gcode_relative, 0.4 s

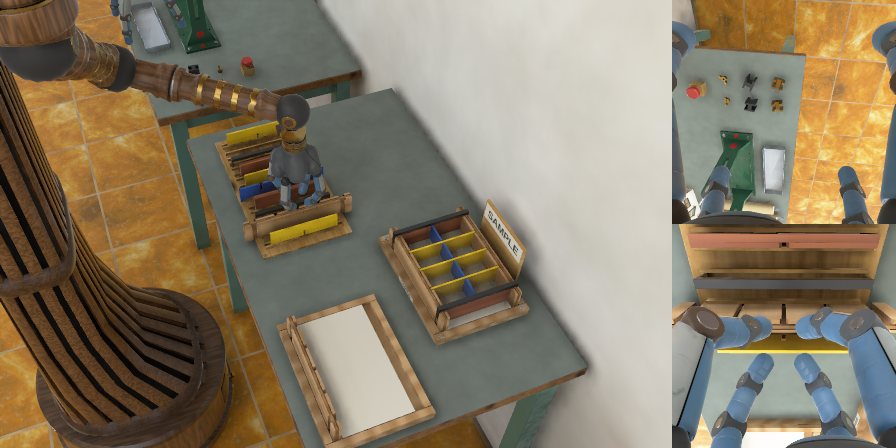R 548 -110 108, 0 0 -100, 72 -69 0, 39, tips 0 -30 179, 29 0 179, 0 29 179, -29 0 179. L 324 558 281, 8 -1 -100, -65 -76 -4, 195, tips 0 110 179, 110 0 179, 0 -110 179, -110 0 179. Base. Camera 183 -1350 1487, 23 61 -76, 94 -35 0

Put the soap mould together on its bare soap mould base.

T1 G91 G1 X0.0 Y0.4 Z-34.3 A0.0 B0.0 C0.0 S39.4
T2 G91 G1 X-0.1 Y0.3 Z-0.1
